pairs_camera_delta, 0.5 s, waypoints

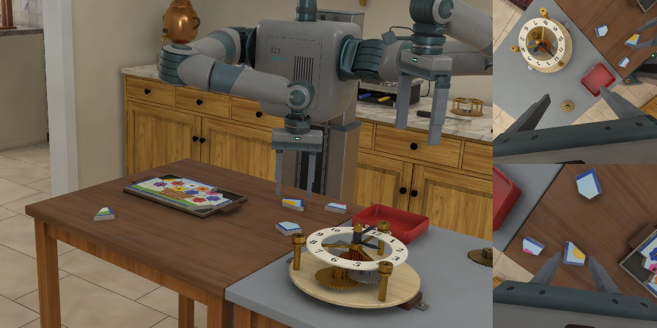R 125 73 1721, -4 96 29, -99 -6 8, 69. L 364 -71 1391, -4 96 29, -27 -29 92, 125. Base. Camera 607, 4 -96 -29

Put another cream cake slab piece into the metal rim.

R: position x=-1 y=+19 z=+6 | L: position x=+0 y=+0 z=+0 rotation rx=+0.0 ry=+0.0 rz=-0.1 | base forward=+0 left=+0 turn_left=+0.0
